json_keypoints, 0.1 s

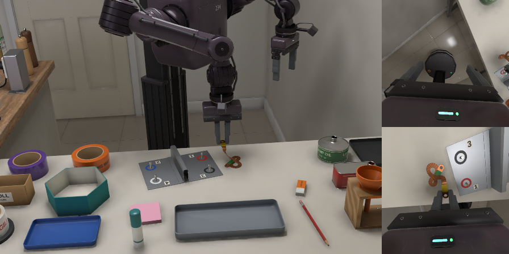R 391 -349 60, 1 0 -100, -80 -61 -1, 15. L 443 -41 188, 0 0 -100, 0 -100 0, 110. Camera 1049 -1385 723, -53 72 -45, 81 58 -5
{"right": {"points": [390.7, -348.9, 179.6, 405.4, -337.9, 59.7, 377.5, -359.2, 59.4]}, "left": {"points": [442.7, -41.0, 307.8, 442.7, -106.1, 187.9, 442.7, 23.9, 187.8]}}

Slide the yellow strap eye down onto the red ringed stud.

{"right": {"points": [369.7, -371.7, 177.5, 379.4, -368.9, 57.5, 360.7, -376.0, 57.5]}, "left": {"points": [442.0, -41.2, 308.1, 442.2, -106.3, 188.2, 442.2, 23.7, 188.0]}}
